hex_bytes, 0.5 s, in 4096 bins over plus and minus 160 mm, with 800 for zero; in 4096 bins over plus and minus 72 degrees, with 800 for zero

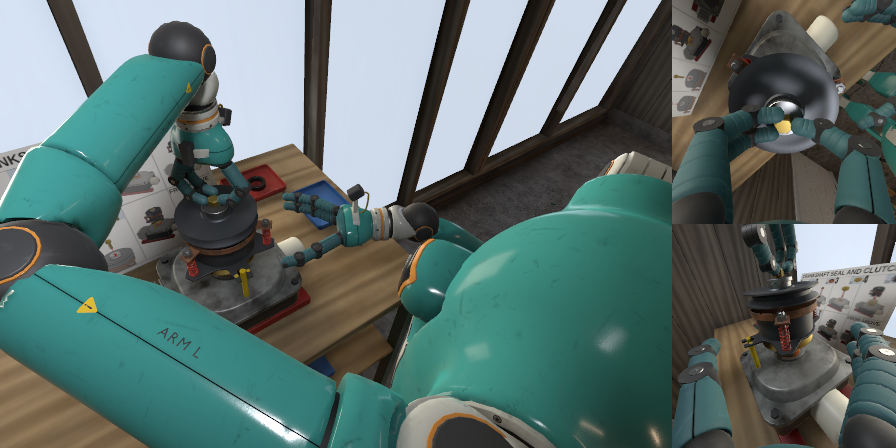R -48 493 465, -100 5 -9, -8 9 99, 126, tips 0 -81 143, 12 79 144, -12 79 144. L -166 430 457, 1 100 0, 96 -1 -29, 9, tips 0 16 129, 12 -8 130, -12 -12 131. Base. Camera 708, 5 71 70, 100 -7 0

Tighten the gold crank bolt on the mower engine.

80080080080080080000080080080080080080080080080080380980E8057FDE5AFFF8008008008007F581B800800800800800800
